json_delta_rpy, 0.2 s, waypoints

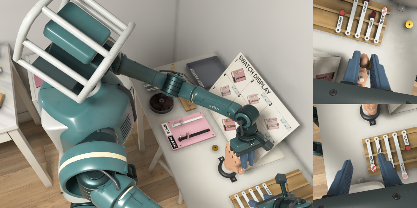R 535 -251 973, -12 52 -84, 98 22 0, 44. L 546 -107 956, 11 -35 -93, -96 -27 -2, 17. Base. Camera 147 -567 1930, 9 62 -78, 99 -14 0

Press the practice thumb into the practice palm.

{"left": {"position": {"x": -0.3, "y": 0.9, "z": 0.2}, "grip": 0.00}, "base": {"forward": -0.1, "left": 0.1, "turn_left": 0.0}}
